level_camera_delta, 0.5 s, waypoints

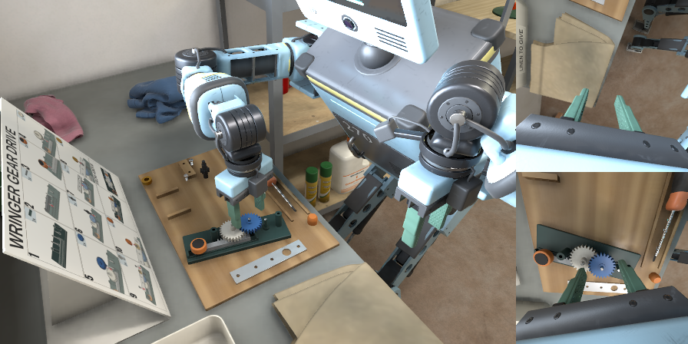R -46 591 587, 0 100 0, 68 0 73, 58. L 220 439 394, 0 100 0, 83 0 56, 48. Base. Camera 1466, -3 64 77, 100 4 0

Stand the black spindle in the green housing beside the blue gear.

R447482591499494500467 L500500500 B500500500
